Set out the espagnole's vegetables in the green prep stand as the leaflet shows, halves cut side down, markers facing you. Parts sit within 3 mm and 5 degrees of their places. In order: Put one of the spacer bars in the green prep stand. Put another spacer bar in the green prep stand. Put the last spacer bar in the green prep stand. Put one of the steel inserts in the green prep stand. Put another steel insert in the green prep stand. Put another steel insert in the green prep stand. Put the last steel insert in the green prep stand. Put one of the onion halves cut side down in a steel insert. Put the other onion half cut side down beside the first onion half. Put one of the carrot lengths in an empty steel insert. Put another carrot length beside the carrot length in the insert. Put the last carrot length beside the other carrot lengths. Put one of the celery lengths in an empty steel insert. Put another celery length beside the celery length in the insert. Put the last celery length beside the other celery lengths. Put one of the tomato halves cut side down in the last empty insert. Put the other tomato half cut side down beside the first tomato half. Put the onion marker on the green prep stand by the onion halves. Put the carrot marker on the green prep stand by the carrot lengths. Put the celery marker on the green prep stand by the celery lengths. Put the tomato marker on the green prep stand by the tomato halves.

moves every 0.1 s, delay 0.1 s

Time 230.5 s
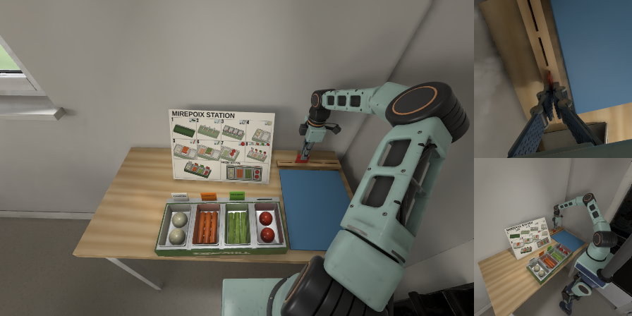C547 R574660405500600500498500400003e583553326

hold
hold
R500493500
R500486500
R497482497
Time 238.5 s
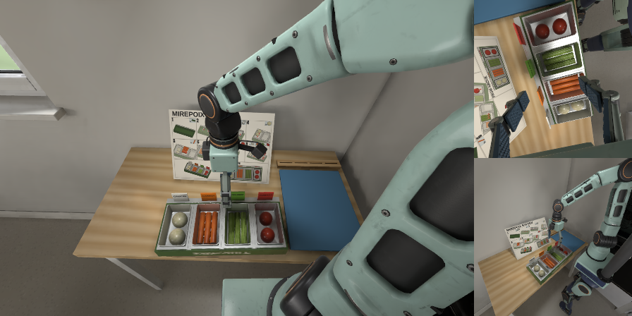C547 R492618334500600500502500400100e541501278

hold
hold
hold
hold
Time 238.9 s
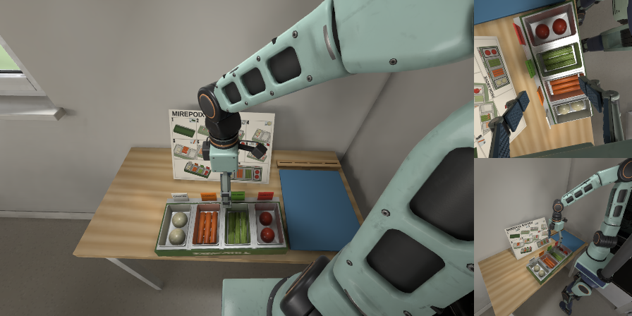C547 R492618334500600500502500400100e541501278

hold
hold
hold
hold
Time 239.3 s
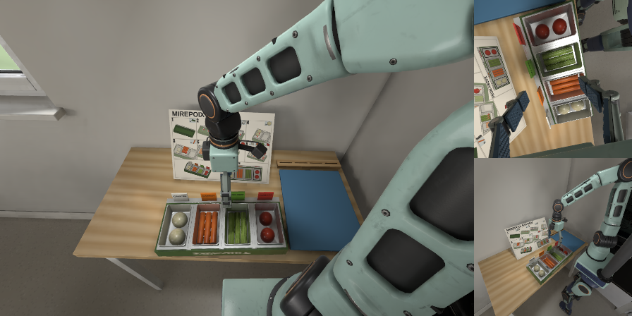C547 R492618334500600500502500400100e541501278

done
